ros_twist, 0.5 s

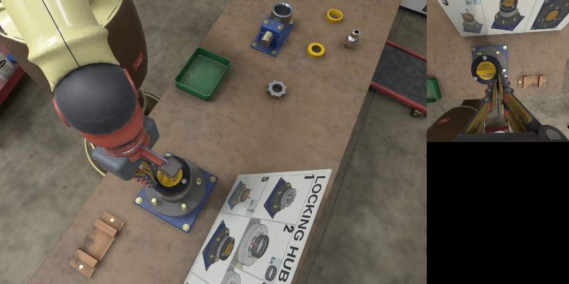R 454 -373 184, 0 -1 -100, -15 -99 1, 4. Camera 629 -487 726, -13 38 -91, 94 35 1

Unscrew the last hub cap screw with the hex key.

twist: {linear: {x: 0.002, y: -0.004, z: 0.001}, angular: {x: 0.00, y: 0.00, z: 0.19}}
gripper: {position: 0.000}
